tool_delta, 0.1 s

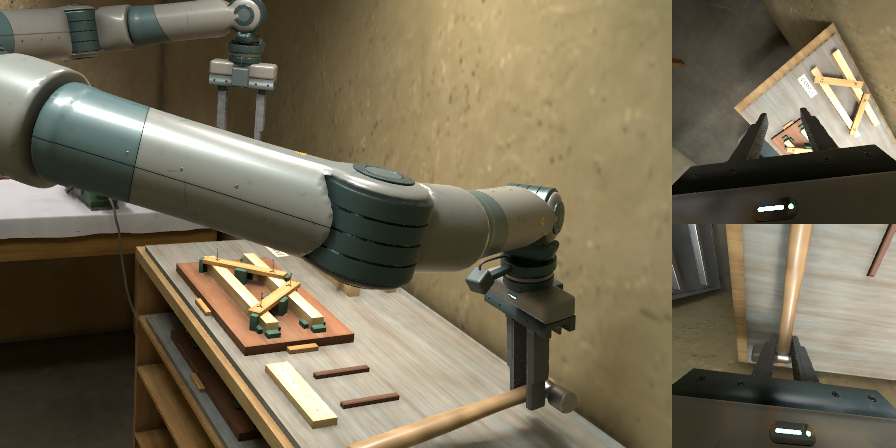R 306 512 1001, 17 98 7, -43 0 90, 25. L -167 345 1664, 0 100 0, 100 0 -6, 61. Base. Camera 582, 3 29 96, 100 -9 0

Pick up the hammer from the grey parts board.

R511500441499475500476 L500500500 B500500500
